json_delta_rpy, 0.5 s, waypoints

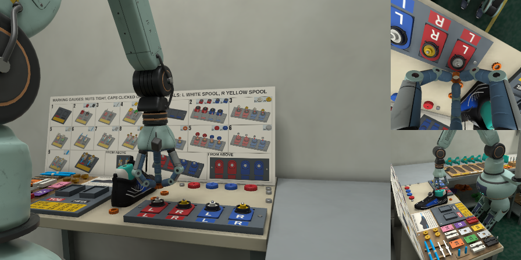R 399 -24 60, 1 0 -100, 8 100 0, 17, tips 0 -17 132, 15 8 133, -14 8 132. Base. Camera -264 -337 265, 95 31 -10, 30 -95 -4

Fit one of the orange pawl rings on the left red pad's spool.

{"arm": {"position": {"x": -15.6, "y": -2.6, "z": -10.3}, "rotation": {"roll": -0.1, "pitch": 0.4, "yaw": 0.0}, "grip": 0.01, "thumb": {"thumb_x": 0.0, "thumb_y": 4.8, "thumb_z": -3.2}, "index": {"index_x": -7.2, "index_y": -3.6, "index_z": -4.2}, "middle": {"middle_x": 5.0, "middle_y": -6.0, "middle_z": -4.0}}, "base": {"forward": -0.2, "left": -0.1, "turn_left": 0.0}}
